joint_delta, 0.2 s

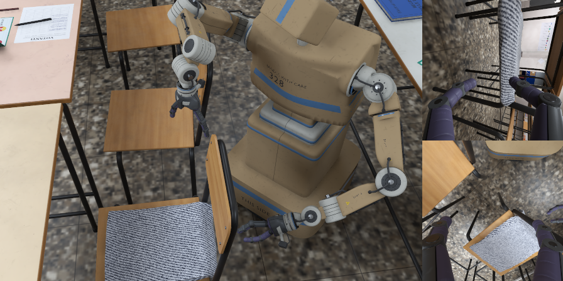R joints 145 12 -114 79 -84 40 61, 482 -183 710, 0 0 -100, 0 100 0, 126, tips 0 -74 146, 0 74 147. L joints 61 39 -84 82 5 1 -123, 580 123 437, 64 -68 -37, 26 -26 93, 52, tips 0 34 146, 0 -34 146. Torso joints 119. Camera 1250 523 1800, -52 -41 -75, -61 79 -1

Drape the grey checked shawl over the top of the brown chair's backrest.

R499500500500500500500500 L501447506462512460493501t500500500i500500500
